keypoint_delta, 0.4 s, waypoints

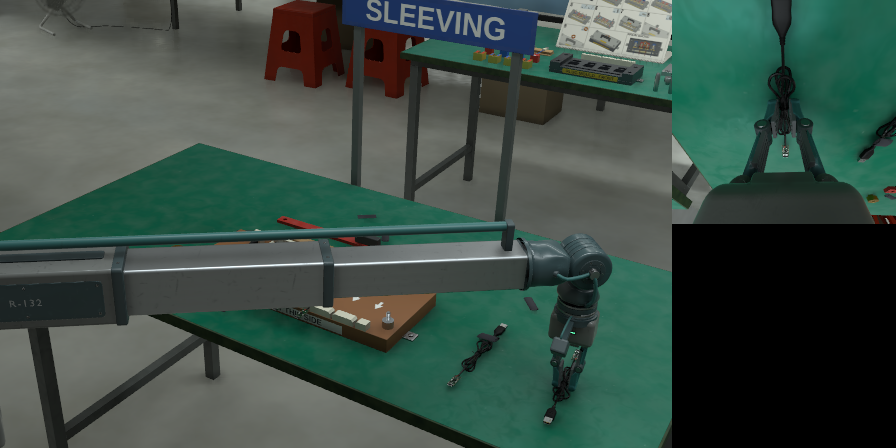R 400 887 1188, 0 100 0, -90 0 44, 13. Base. Camera 903, 0 45 89, 100 -1 0

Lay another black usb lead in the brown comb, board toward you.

R500493499489500508511500496 B500500500
